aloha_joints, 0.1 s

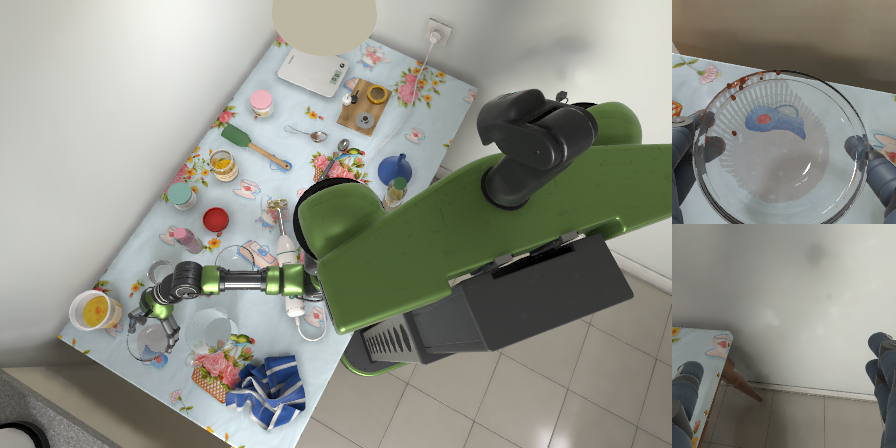R joints 69 -11 134 60 -97 62, 360 -525 206, 62 -47 -63, -61 -80 0, 126, tips 0 -75 146, 12 74 147, -12 74 147. L joints 73 -2 103 -24 -44 145, 106 736 70, -58 50 -64, 66 75 0, 101, tips 0 59 146, 12 -62 147, -12 -56 147. Torso joints 584. Base. Camera -96 309 1264, 28 -13 -95, -33 -94 3
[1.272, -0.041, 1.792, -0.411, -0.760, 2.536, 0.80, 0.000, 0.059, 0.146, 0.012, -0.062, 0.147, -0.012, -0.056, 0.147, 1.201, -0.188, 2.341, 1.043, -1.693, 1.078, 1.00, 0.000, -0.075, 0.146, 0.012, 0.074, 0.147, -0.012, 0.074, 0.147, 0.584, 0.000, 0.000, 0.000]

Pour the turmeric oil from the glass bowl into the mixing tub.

[1.271, -0.045, 1.730, -0.443, -0.702, 2.579, 0.69, 0.000, 0.040, 0.147, 0.012, -0.044, 0.149, -0.012, -0.036, 0.147, 1.201, -0.188, 2.341, 1.043, -1.693, 1.078, 1.00, 0.000, -0.075, 0.146, 0.012, 0.074, 0.147, -0.012, 0.074, 0.147, 0.584, 0.000, 0.000, 0.000]
